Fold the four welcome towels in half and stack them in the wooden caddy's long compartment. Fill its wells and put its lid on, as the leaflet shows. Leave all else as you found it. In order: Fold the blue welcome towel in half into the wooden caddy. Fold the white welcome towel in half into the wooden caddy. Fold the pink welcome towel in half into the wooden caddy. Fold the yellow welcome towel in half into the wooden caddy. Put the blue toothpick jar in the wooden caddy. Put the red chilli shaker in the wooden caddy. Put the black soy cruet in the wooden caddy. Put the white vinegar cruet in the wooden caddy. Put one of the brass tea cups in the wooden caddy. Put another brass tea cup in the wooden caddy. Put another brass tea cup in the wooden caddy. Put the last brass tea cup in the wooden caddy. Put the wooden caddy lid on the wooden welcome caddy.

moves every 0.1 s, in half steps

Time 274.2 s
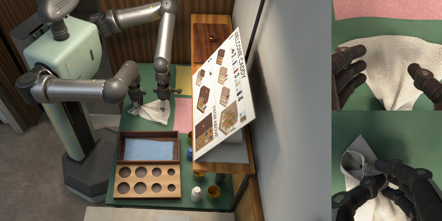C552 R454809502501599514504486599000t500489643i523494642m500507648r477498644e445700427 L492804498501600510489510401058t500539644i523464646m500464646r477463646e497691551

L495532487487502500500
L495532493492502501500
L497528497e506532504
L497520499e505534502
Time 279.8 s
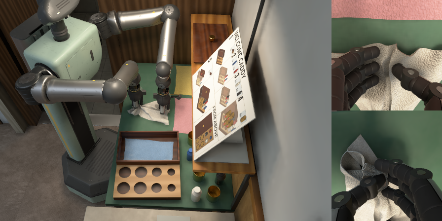C552 R454808502501599514504486599000t500489643i523494642m500507648r477498644e445701427 L492813495500600502488502401014t500515641i523482645m500483645r477484645e498701555

Lt500494499i500506499m500506499r500505499
L497502497i500506499m500506499r500505499
L497502499t500496500i500505500r500504500
L497502499500500500500t500496500i500505500m500505500r500504500
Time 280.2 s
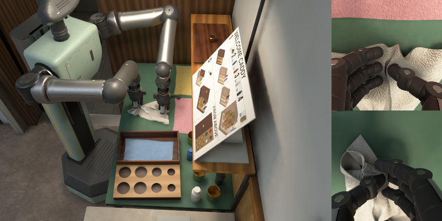C552 R454808502501599514504486599000t500489643i523494642m500507648r477498644e445701427 L492813495501600502488502401005t500510640i523487644m500487644r477489644e498701555

Li500505500m500506499r500503500
Lr500503500
Lt500499501m500505500
Lt500501501i500503500m500503500r500500501
Lt500503502i500502501m500501501r500499501
L499502496t500504502i500500501
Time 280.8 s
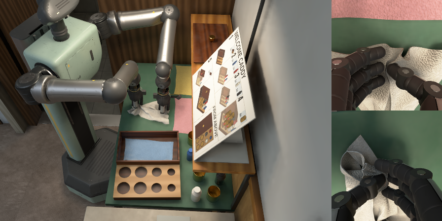C552 R454809502501599514504486599000t500489643i523494642m500507648r477498644e445701427 L492813496501600502488502401002t500510641i523489645m500489645r477492645e498701554

Lt500505502r500498501
Lt500504502i500500501
L497502497t500503502m500500501r500498501
Lt500503501i500500501
hold
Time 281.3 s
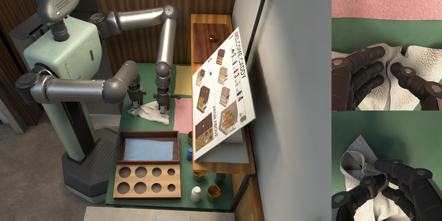C552 R454809502501599514504486599000t500489643i523494642m500507648r477498644e445701427 L492813495501600502488502401008t500515644i523488646m500489646r477490646e498701554

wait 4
Lt500497499i500502500m500503500r500501500
Lt500490497i500505499m500506499r500504499
Lt500484493i500509497m500509497r500508497
L497502497t500485493m500510496r500508497
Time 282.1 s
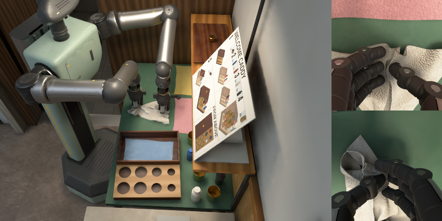C552 R454809502501599514504486599000t500489643i523494642m500507648r477498644e445701427 L492813495501600502488502401003t500511643i523491645m500489646r477493645e498701554

Lt500487494i500507497m500511496r500507498
hold
Li500503499
hold
Li500503500m500513496
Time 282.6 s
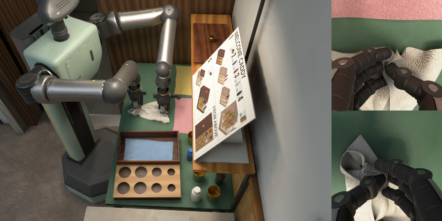C552 R454809502501599514504486599000t500489643i523494642m500507648r477498644e445701427 L492813495500600502488502401001t500507641i523497644m500488647r477497644e498701554

hold
Lr500504498
L497504499t500490496
hold
Li500502499r500503499
Lt500489495i500503499m500514495
R497498499498502501500 L497502499
R497496499 L497498499r500504499
R497492499 L497494499
